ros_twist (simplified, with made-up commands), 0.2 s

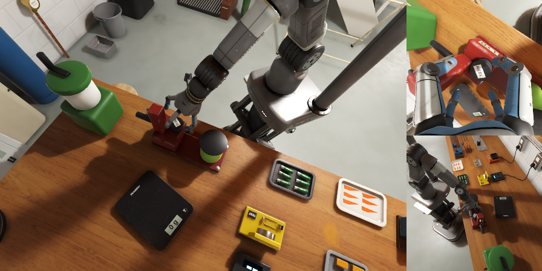R 466 27 141, 42 -12 -90, -43 85 -31, 83, tips 0 -48 123, 48 0 123, 0 48 123, -48 0 123. Camera 538 362 721, -20 -38 -90, -93 37 5

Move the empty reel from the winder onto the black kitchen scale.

twist: {linear: {x: -0.002, y: 0.002, z: -0.007}, angular: {x: 0.00, y: 0.00, z: 0.00}}
gripper: {position: 0.079}
thumb: {thumb_x: 0.000, thumb_y: 0.012, thumb_z: 0.000}
index: {index_x: -0.012, index_y: 0.000, index_z: 0.000}
middle: {middle_x: 0.000, middle_y: -0.012, middle_z: 0.000}
ring: {ring_x: 0.012, ring_y: 0.000, ring_z: 0.000}
